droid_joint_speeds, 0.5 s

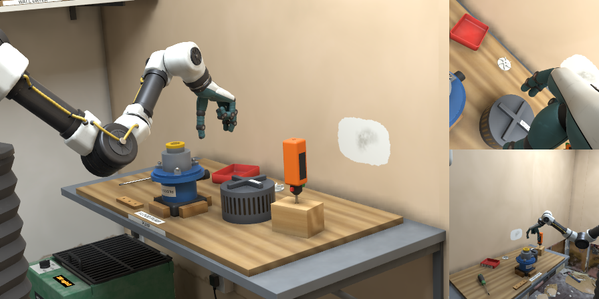R joints 28 32 97 21 -89 20, 536 -432 250, 0 2 -100, 95 -32 0, 80, tips 15 -1 124, 24 94 125, 6 94 125, -10 40 66, -22 39 60. Torso joints 449. Base. Camera -1123 -1270 640, 87 43 -23, 43 -90 -7

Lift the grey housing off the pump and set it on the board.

[0.16, -0.72, -0.02, -0.73, -0.16, -0.13, 0.03, 0.000, -0.008, 0.000, 0.000, 0.009, 0.000, 0.000, 0.011, 0.000, 0.000, 0.000, 0.000, 0.000, 0.000, 0.000, 0.000, 0.000, 0.000, 0.000]
